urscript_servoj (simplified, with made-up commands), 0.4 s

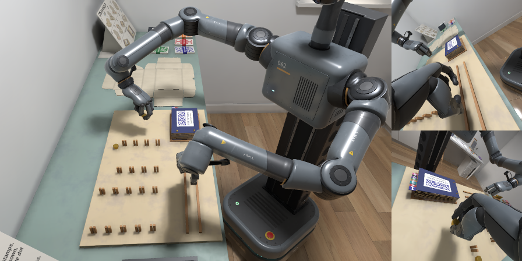R joints 73 83 -84 79 138 -85 -107, 508 -403 94, 0 0 -100, -35 94 0, 12, tips 16 32 123, 25 61 125, 6 60 124, -14 43 56. L joints 60 32 -52 87 97 -78 -53, 537 -36 79, -2 0 -100, 36 93 -1, 12, tips 17 -26 107, 26 -67 109, 6 -44 74, -13 -40 67. Torso joints 558. Base. Camera 924 459 814, -48 -59 -65, -80 60 3
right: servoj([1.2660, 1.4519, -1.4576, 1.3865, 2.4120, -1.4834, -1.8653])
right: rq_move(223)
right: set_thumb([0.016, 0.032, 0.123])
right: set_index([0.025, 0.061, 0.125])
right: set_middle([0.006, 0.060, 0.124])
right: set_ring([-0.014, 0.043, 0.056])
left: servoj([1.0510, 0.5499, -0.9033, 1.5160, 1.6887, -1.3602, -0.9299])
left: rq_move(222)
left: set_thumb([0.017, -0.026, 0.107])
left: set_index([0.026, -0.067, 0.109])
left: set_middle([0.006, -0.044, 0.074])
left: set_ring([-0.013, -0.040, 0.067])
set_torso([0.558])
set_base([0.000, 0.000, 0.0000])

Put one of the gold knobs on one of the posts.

right: servoj([1.3104, 1.4849, -1.4796, 1.6843, 2.3696, -1.4807, -1.9053])
right: rq_move(253)
right: set_thumb([0.018, 0.047, 0.119])
right: set_index([0.024, 0.053, 0.122])
right: set_middle([0.006, 0.055, 0.121])
right: set_ring([-0.013, 0.043, 0.056])
left: servoj([1.0514, 0.5504, -0.9032, 1.5173, 1.6882, -1.3599, -0.9290])
left: set_index([0.025, -0.067, 0.109])
left: set_middle([0.006, -0.044, 0.075])
left: set_ring([-0.013, -0.040, 0.066])
set_base([0.000, 0.000, -0.0003])
